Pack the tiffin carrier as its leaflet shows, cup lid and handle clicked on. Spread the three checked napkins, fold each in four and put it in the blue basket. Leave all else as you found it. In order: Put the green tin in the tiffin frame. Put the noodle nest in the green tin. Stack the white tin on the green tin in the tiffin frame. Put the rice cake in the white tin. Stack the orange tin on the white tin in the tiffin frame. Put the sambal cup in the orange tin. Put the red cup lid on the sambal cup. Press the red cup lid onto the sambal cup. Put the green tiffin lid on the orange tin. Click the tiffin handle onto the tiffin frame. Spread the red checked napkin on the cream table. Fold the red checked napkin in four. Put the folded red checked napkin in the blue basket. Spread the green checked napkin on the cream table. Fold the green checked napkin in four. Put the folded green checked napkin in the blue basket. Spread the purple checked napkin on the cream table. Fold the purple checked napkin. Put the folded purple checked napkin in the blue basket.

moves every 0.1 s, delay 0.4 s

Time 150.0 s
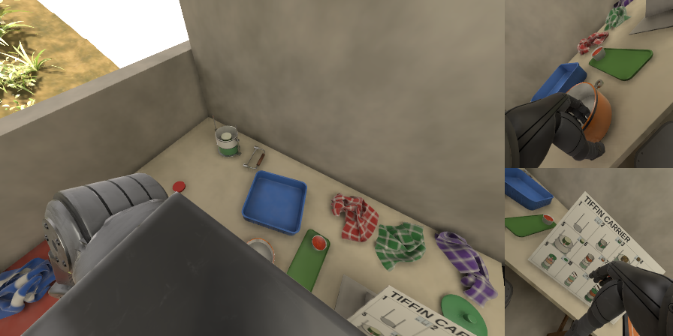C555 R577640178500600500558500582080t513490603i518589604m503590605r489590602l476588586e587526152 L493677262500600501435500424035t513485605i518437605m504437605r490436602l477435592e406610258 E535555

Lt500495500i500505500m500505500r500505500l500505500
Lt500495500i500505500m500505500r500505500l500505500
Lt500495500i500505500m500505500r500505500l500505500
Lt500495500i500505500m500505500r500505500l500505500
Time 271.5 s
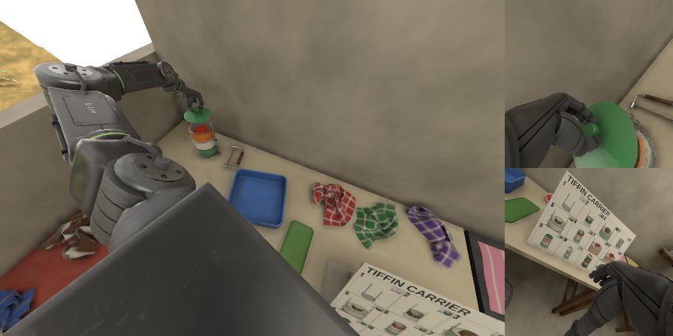C555 R567639165500600500571500570080t513490603i518589604m503590605r489590602l476588586e572525137 L432619414495600493439491421016t513477604i520449605m506447605r491464547l482465543e409549331 E545555

hold
L501499499
L502499499t501477491i498510496
hold
hold
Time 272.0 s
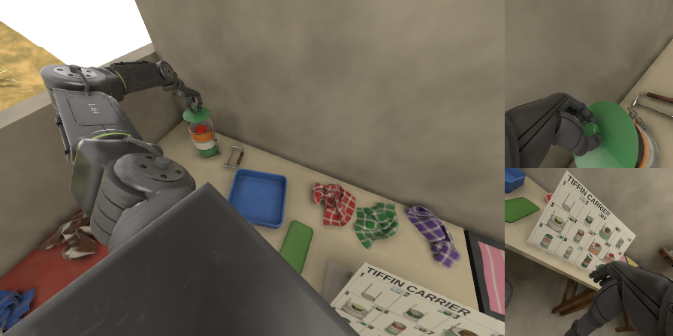C555 R567639165500600500571500570080t513490603i518589604m503590605r489590602l476588586e572525137 L432619415494600493439491421016t514477604i520449605m506448605r491464547l482465543e409550331 E545555

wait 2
L500501499501500499500
L500504499502500499500
L499509499503500499500t500477492
L499512499503500500500
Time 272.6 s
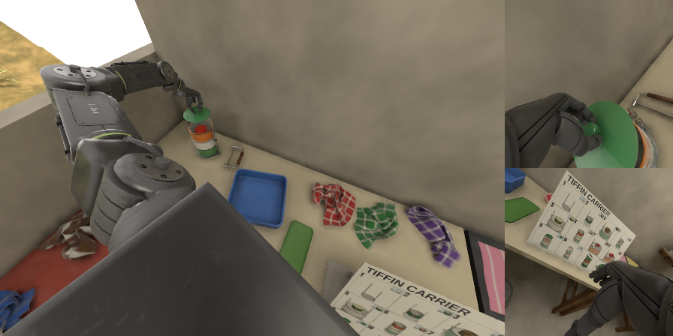C555 R567639165500600500571500570080t513490603i518589604m503590605r489590602l476588586e572525137 L432619415494600493439491421016t514476604i520449605m506448605r491464547l482465543e409550331 E545555

L499514499503500500500
L499514499
L499515499
L500515499
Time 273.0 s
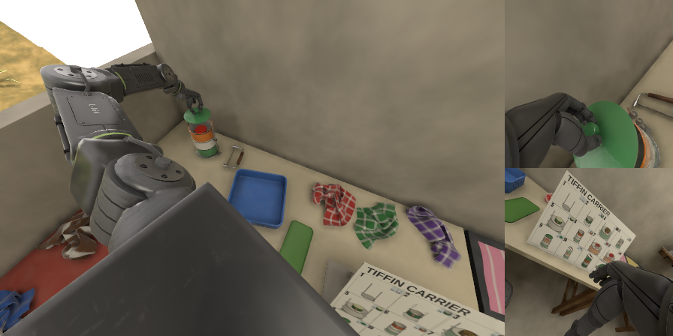C555 R567639165500600500571500570080t513490603i518589604m503590605r489590602l476588586e572525137 L432621415495600496439494421016t513477604i520449605m506448605r491464547l482465543e409550331 E545555

L501515499
L500515499
L500513499
L500510499
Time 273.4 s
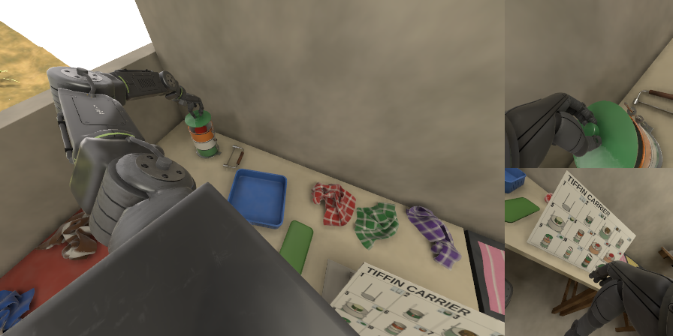C555 R567639165500600500571500570080t513490603i518589604m503590605r489590602l476588586e572525137 L432627415495600497439495421016t513477604i520449605m506448605r491464547l482465543e410552332 E545555

L500505499
hold
hold
hold
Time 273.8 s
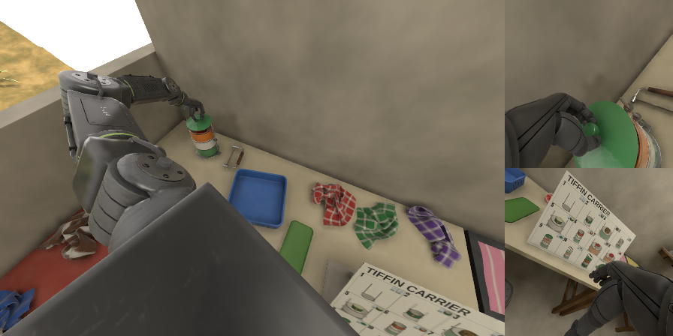C555 R567639165500600500571500570080t513490603i518589604m503590605r489590602l476588586e572525137 L432631415495600497439495421016t513477604i520449605m506448605r491464547l482465543e411554333 E545555

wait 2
L500500499
L500501499
L500502499
L501502499
L501503499i498509497
hold
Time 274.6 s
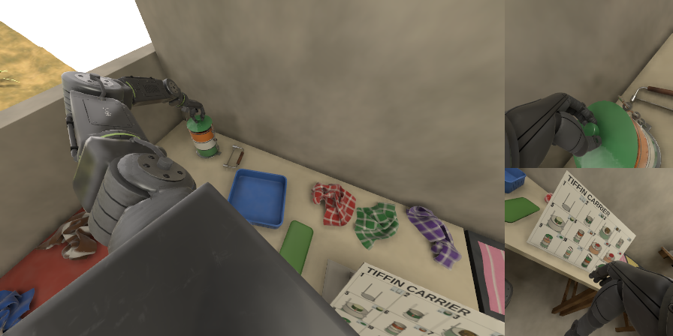C555 R567639165500600500571500570080t513490603i518589604m503590605r489590602l476588586e572525137 L432632415495600497439495421016t513477604i520449605m506448605r491464547l482465543e411554333 E545555

L500503499
L500502499
L500503499500499500500
L500502499
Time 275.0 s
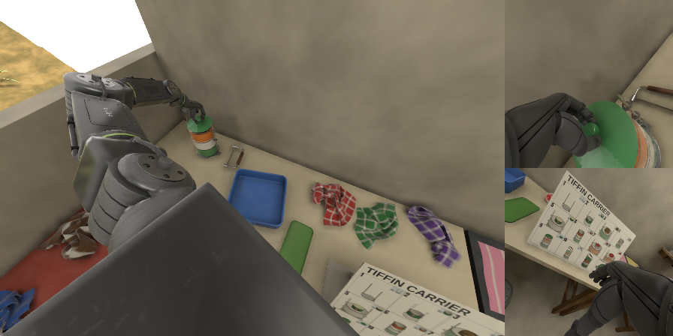C555 R567639165500600500571500570080t513490603i518589604m503590605r489590602l476588586e572525137 L432633415495600497439495421016t513477604i520449605m506448605r491464547l482465543e412555333 E545555

L500502499
L500502499500500501500
L500502500
L500502500
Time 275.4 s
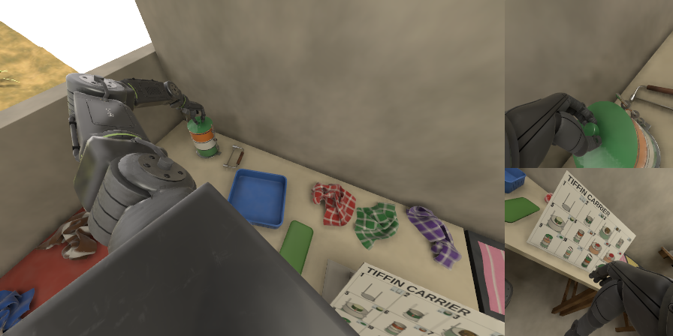C555 R567639165500600500571500570080t513490603i518589604m503590605r489590602l476588586e572525137 L432635415495600497440495420016t513477604i520449605m506448605r491464547l482465543e412555334 E545555

L501502500
L501503499
hold
L500499499
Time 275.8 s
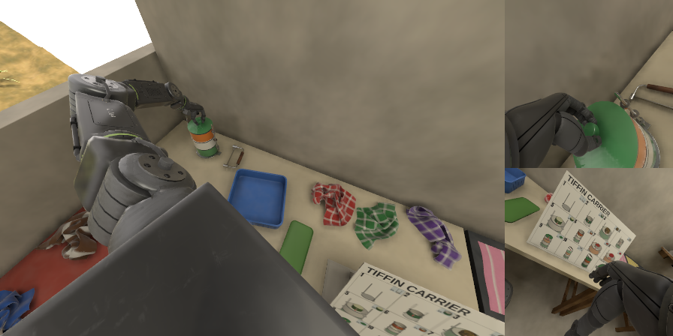C555 R567639165500600500571500570080t513490603i518589604m503590605r489590602l476588586e572525137 L432636415495600497440494420016t513477604i520449605m506448605r491464547l482465543e412556334 E545555

hold
hold
hold
hold
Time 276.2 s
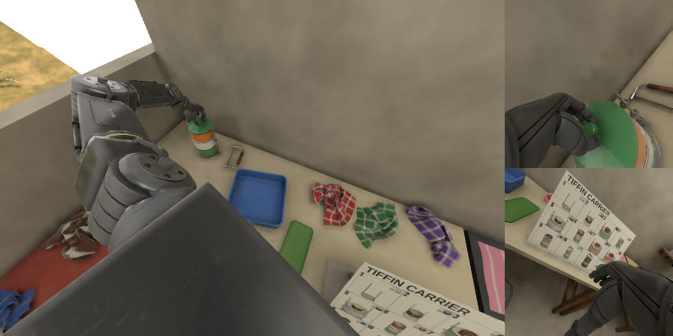C555 R567639165500600500571500570080t513490603i518589604m503590605r489590602l476588586e571525137 L432636415494600497440495420015t513476604i520450605m506448605r491464547l482465543e412556334 E545555

hold
Lt500484495i499506498m499509497
Lt500495499i500502499m500503499
Lt500501500i500499500m500499500
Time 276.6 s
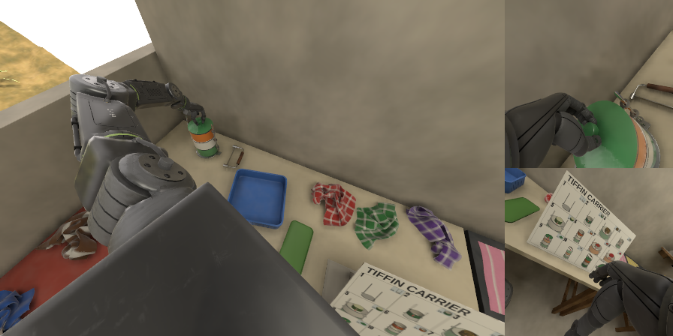C555 R567639165500600500571500570080t513490603i518589604m503590605r489590602l476588586e572525137 L432636415494600497440494420015t513476604i520450605m506447605r491464547l482465543e412556334 E545555

Lt500501500i500499500
Lt500502500i500498500m500498500
Lt500502500i500498500m500498500
Lt500506500i500492500m500493500r500500501l500500501
Lt500510500i499487500m500489499r500502503l500501503
Lt500508500r500503504l501503504
Lr500501504l500501503
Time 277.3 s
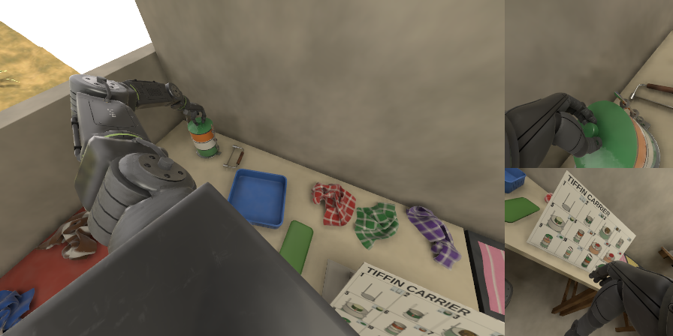C555 R567639165500600500571500570080t513490603i518589604m503590605r489590602l476588586e572525137 L432636415494600497440494420021t512479604i521447605m506445606r491464547l482465543e412556334 E545555

Lm499498500r500500503l501502503
Li500499500r500500502
Lr500500502l501501502
Lr500500502
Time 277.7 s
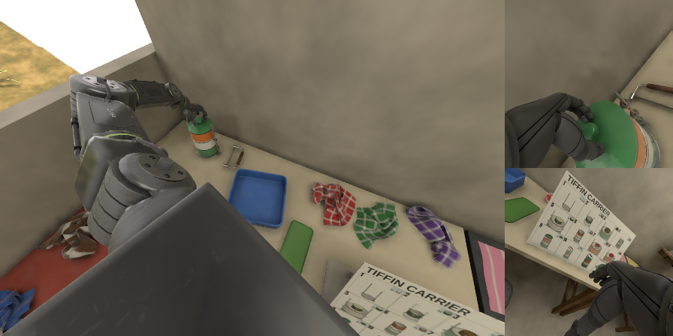C555 R567639165500600500571500570080t513490603i518589604m503590605r489590602l476588586e572525137 L432636415494600497440494420041t512488604i520435605m506434605r491466551l482467546e412556334 E545555

Ll500500501
Lr500500502
Ll500500501
Ll500499501
hold
L501497499
L501494499
L500488499
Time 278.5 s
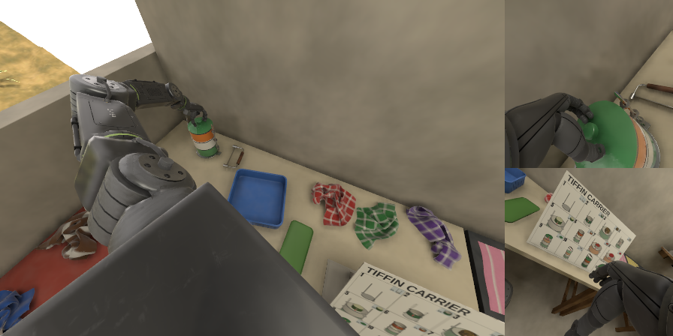C555 R567639165500600500571500570080t513490603i518589604m503590605r489590602l476588586e572525137 L432636415494600497440494420042t512489604i520434605m505434605r491466555l482467550e412556334 E545555

L500483499
L500479499
L500478499
L500479499
L500483499
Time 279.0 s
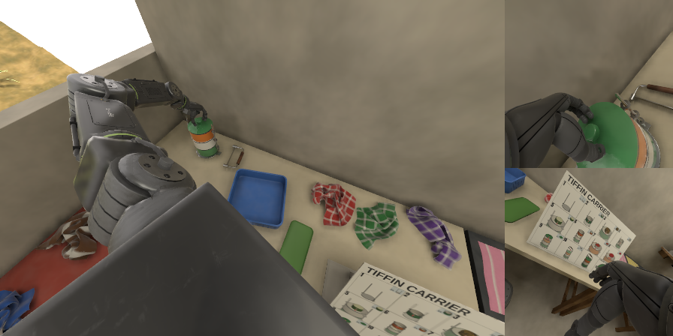C555 R567639165500600500571500570080t513490603i518589604m503590605r489590602l476588586e572525137 L432634415494600497440495420042t512489604i520434605m505434605r491466556l482467550e411554333 E545555

L500488500
hold
L501497500
hold
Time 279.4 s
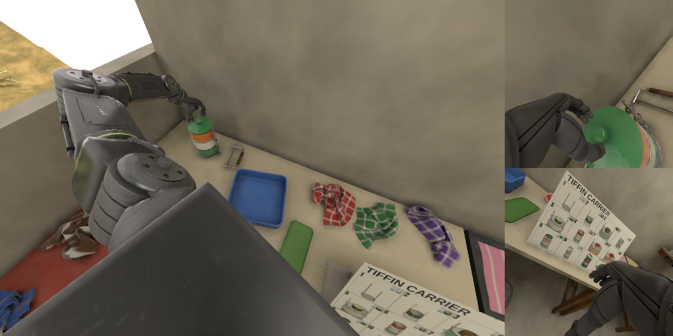C555 R567639165500600500571500570080t513490603i518589604m503590605r489590602l476588586e572525137 L432627415494600497440494420042t512489604i520434605m505434605r491466556l482467550e409551332 E545555

hold
hold
L505498493500503499500
L511496487501507498500
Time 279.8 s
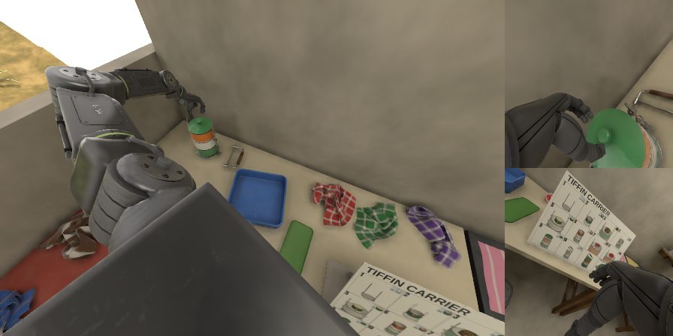C555 R567639165500600500571500570080t513490603i518589604m503590605r489590602l476588586e572525137 L432625415494600497440495420042t512489604i520434605m505434605r491466556l482467550e409551331 E545555

L519493479501513497500
L525490473501517497500t500497500i500502500m500502500
L530489469501520496500i500501500m500501500
L531490469501521497500t501489499i500505500m500504500r500500498l501500499
L530497476501521499500t500499500i500500501m500500501r500501500l501500500
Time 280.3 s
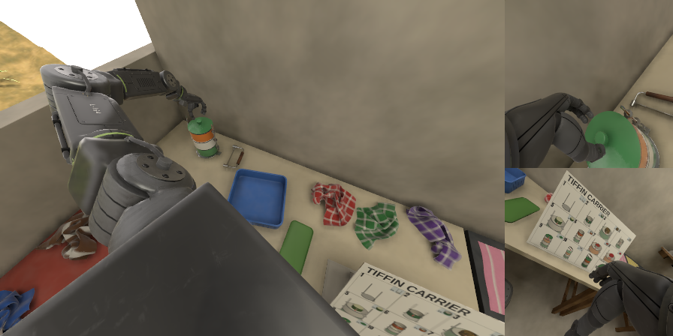C555 R567639165500600500571500570080t513490603i518589604m503590605r489590602l476588586e572525137 L435624411496600498435496425042t512489604i520434605m505434605r491466556l482467550e408548330 E545555

L529504484501521502500t501491499i500505500m500505500r500500499l500500499
L528509490502521504500t500502500i500501500m500501500r500500501l500500501
L528512493502521505500
L528512494502521506500i500499500
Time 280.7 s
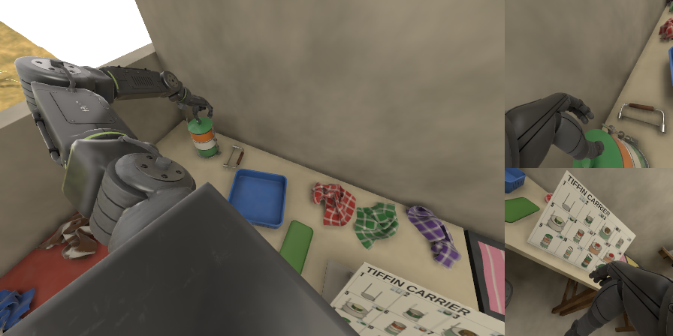C555 R567639165500600500571500570080t513490603i518589604m503590605r489590602l476588586e572525137 L445621402498600501419499442033t513482604i520437605m505436605r492466555l482467549e405545327 E545555

L528512494502521506500
L528511493502520506500
L527512493502520506500
L527512493503520506500
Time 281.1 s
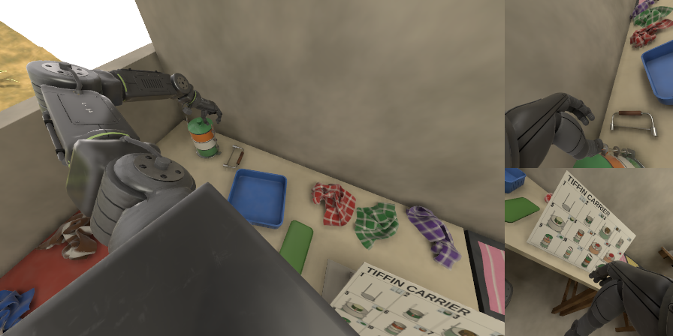C555 R567639165500600500571500570080t513490603i518589604m503590605r489590602l476588586e572525137 L454625399494600504407495463033t513483604i520438605m505437605r492466556l482467550e408548330 E545555

L527512493503521506500
L528512493502521506500
L528511494502521506500
L527511494502520506500
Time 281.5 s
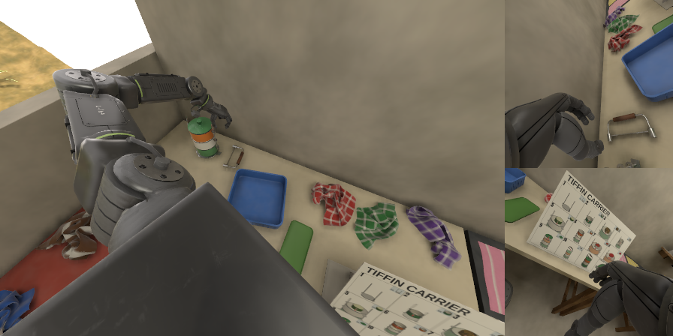C555 R567639165500600500571500570080t513490603i518589604m503590605r489590602l476588586e571525137 L463629398488599509402489486034t513484604i520438605m505437605r492466556l482467550e412553334 E545555

L526511493503520506500
L522510494502517505500
L517508495502513504500
L511504497501508502500
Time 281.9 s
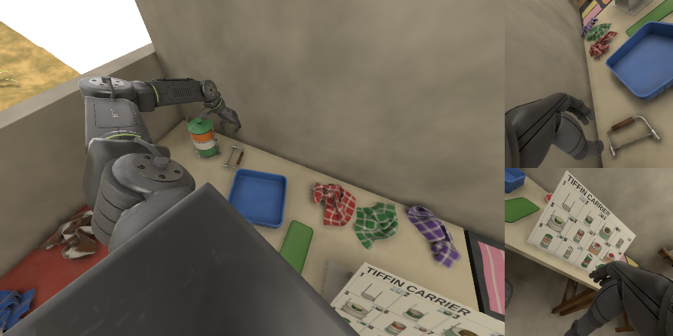C555 R567639165500600500571500570080t513490603i518589604m503590605r489590602l476588586e571525137 L472633396484598515402482509034t513484604i520438605m505437605r492466556l482467550e417559338 E545555

L505502498
hold
hold
hold
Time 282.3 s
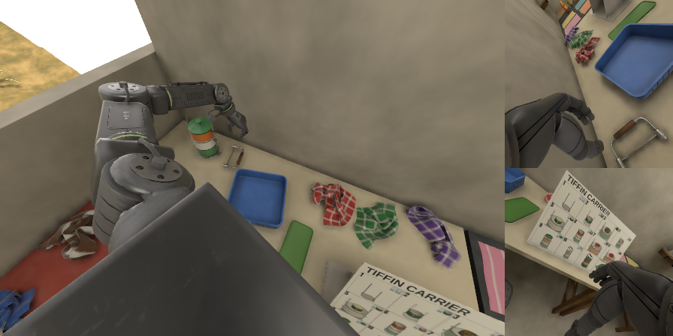C555 R566639165500600500571500570080t513490603i518589604m503590605r489590602l476588586e571525137 L478636394482596520406477525034t513484604i520438605m505437605r492466556l482467550e422563340 E545555

hold
hold
L499499499
hold
L499500499
L499500499
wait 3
R500504499e500505500 L500504499e501503501
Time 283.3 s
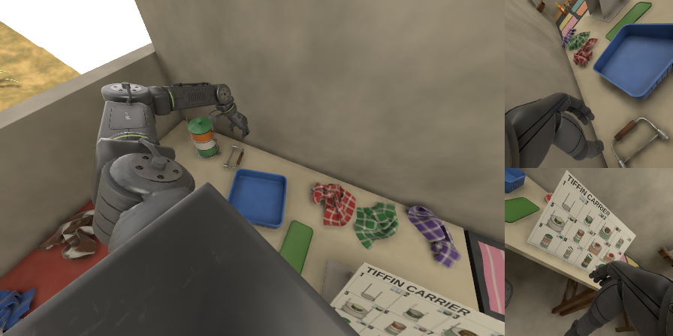C555 R566639165500600500571500570080t513490603i518589604m503590605r489590602l476588586e571525137 L478636394482596520406477526034t513484604i520438605m505437605r492466556l482467550e422563340 E545555

R500512499e500512500 L500511499e501511501
R500522499e501522500 L500521499e501520501
R500530500e502530500 L500528500e501527501
R499533500e503534499 L500533500e502530501
R499530500e502531499 L499530500e501529500
R500526499e500526500 L499526499e500526500
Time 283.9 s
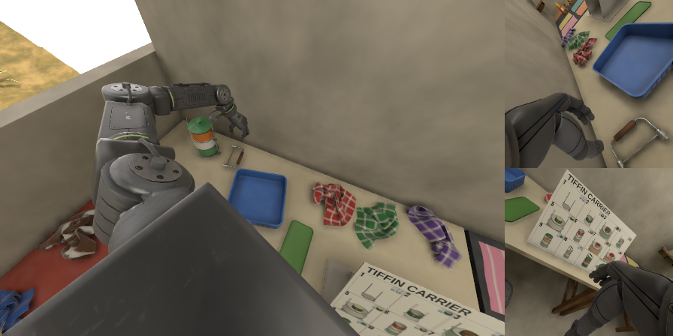C555 R567640165500600500571500570080t513490603i518589604m503590605r489590602l476588586e572527137 L478636394482596520406477526034t513484604i520438605m505437605r492466556l482467550e422564340 E545555

R500526499e500526500 L499525499e500526500
R500525499e500525500 L500524499e500525500
R499521499e498520500 L500520499e499523500
Re496511501 Le499517500
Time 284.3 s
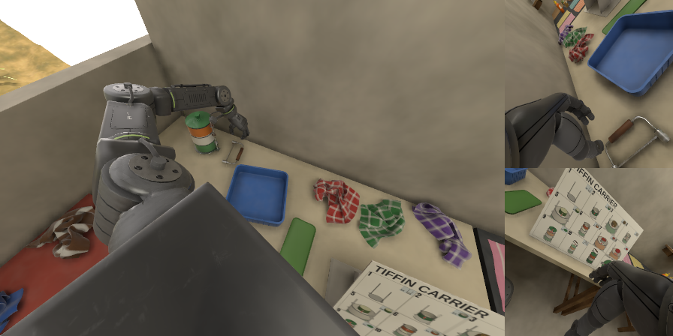C555 R566641165500600500571500570080t513490603i518589604m503590605r489590602l476588586e572529137 L478638394482596520406477526034t513484604i520438605m505437605r492466556l482467550e423564340 E545555

hold
hold
hold
hold
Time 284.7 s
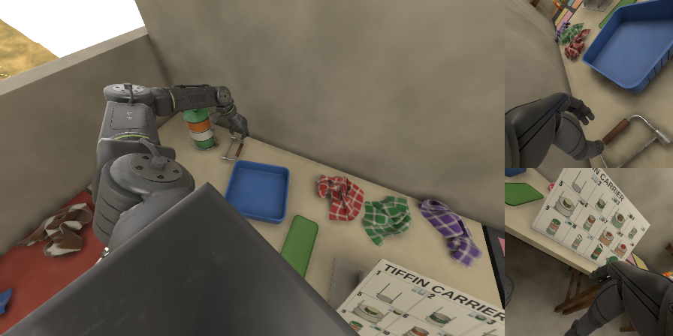C555 R566641165500600500571500570080t513490603i518589604m503590605r489590602l476588586e572527137 L478637394482596520406477526034t513484604i520438605m505437605r492466556l482467550e422564340 E545555

L500505500t500498500i500502500m500502500
L500511501t500494500i500503500r500500499l500500499
L500519502499500500500t500499500i500501500r501500500
L500525502t500493499i500504499m500504499r500500499
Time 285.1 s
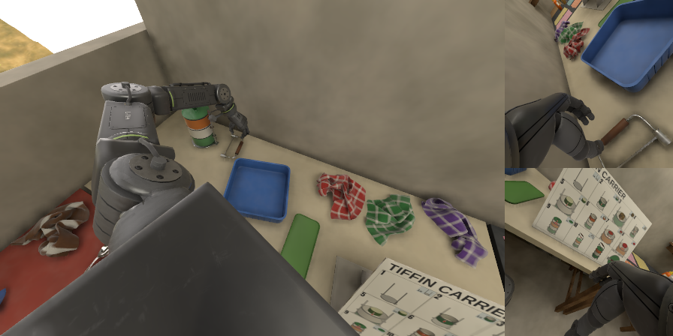C555 R566639165500600500571500570080t513490603i518589604m503590605r489590602l476588586e571525137 L478636394482596520406477526034t513484604i520438605m505437605r492466556l482467550e422563340 E545555

L500529502t500502500i500499500m501500500r500500501
L500530503i500499500l500500501
L500530503500500500500m500498501
L501529503
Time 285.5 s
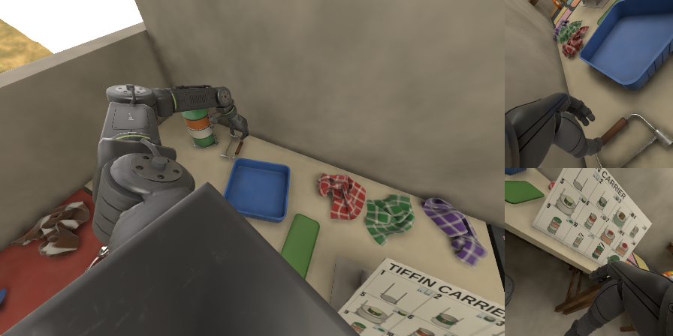C555 R566639165500600500571500570080t513490603i518589604m503590605r489590602l476588586e571525137 L478641395482596519406477526028t513480604i520440605m505440605r492466555l482467550e424565341 E545555

L500525502499500500500
L500519501r500500499
L500511501
L500505500
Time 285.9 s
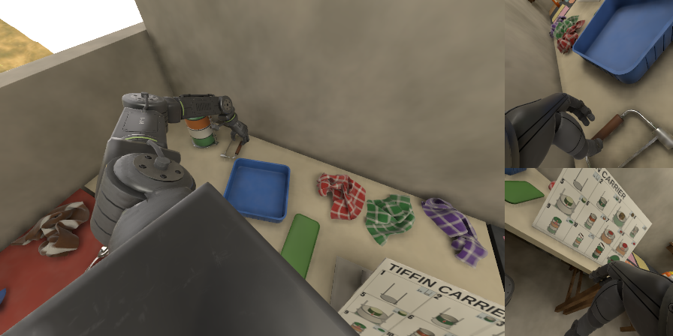C555 R566639165500600500571500570080t513490603i518589604m503590605r489590602l476588586e571526137 L479651396482597519406478527030t513482604i520439605m505439605r492466556l482467550e429571342 E545555

hold
L499500499
hold
hold
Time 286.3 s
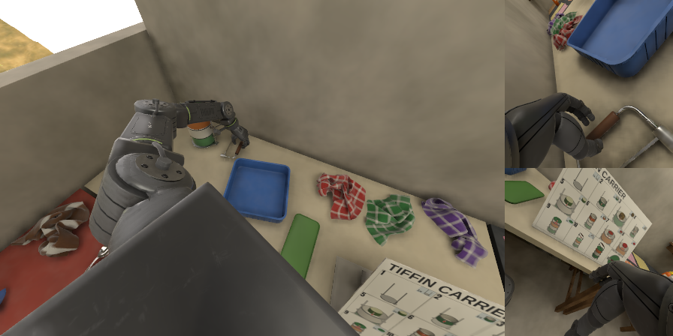C555 R566639165500600500571500570080t513490603i518589604m503590605r489590602l476588586e571526137 L479656397482597518406478527030t513482604i520439605m505439606r492466555l482467550e432574342 E545555

hold
L500500499
L500501499
L500502499
L500503500
L500503500
L500503500
L500503499
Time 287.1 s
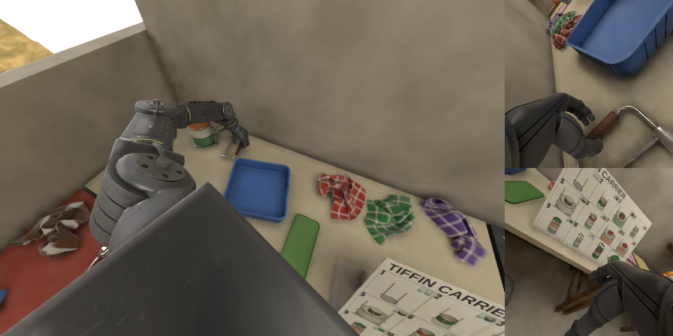C555 R566639165500600500571500570080t513490603i518589604m503590605r489590602l476588586e571526137 L479657396482597518406478527030t513482604i520439605m505439606r492466555l482467550e432575342 E545555

L499503499
L499503499
L499503499
L500503500
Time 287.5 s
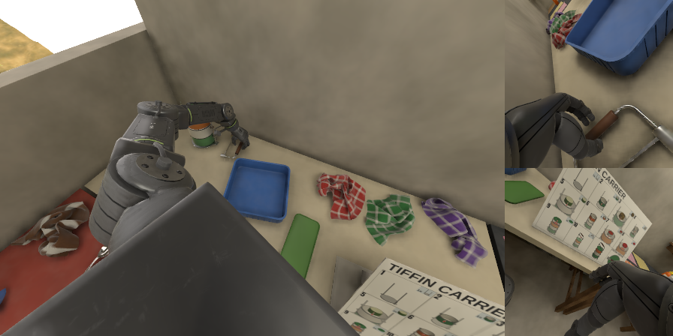C555 R566639165500600500571500570080t513490603i518589604m503590605r489590602l476588586e571526137 L479658397482597518406478527030t513482604i520439605m505439606r492466555l482467550e433576342 E545555

L500503500
L500503500
hold
L500502499
